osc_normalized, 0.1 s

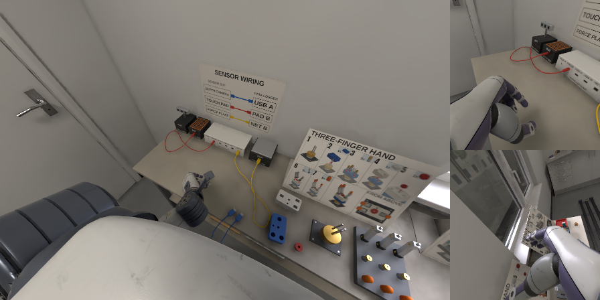R 430 -341 553, 86 -6 -50, -12 -99 -9, 96, tips 15 -12 123, 21 106 124, 4 106 125, -13 107 122, -28 104 102. L 363 247 107, 61 -15 -78, -24 -97 0, 15, tips 14 -25 124, 15 -68 125, 6 -43 74, -10 -40 66, -21 -39 60. Base. Head 25 50. Camera 119 32 686, 58 27 -77, 43 -90 0

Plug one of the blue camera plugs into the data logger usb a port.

[0.000, 0.000, 0.000, 0.000, 0.000, 0.000, -1.00, 0.000, 0.000, 0.000, 0.000, 0.000, 0.000, 0.000, 0.000, 0.000, 0.000, 0.000, 0.000, 0.000, 0.000, 0.000, -0.077, -0.125, -0.024, -0.003, 0.000, -0.052, 0.68, 0.000, 0.000, 0.000, 0.000, 0.000, 0.000, 0.000, 0.000, 0.000, 0.000, 0.000, 0.000, 0.000, 0.000, 0.000, 0.000, 0.000, 0.000, 0.000, 0.000]
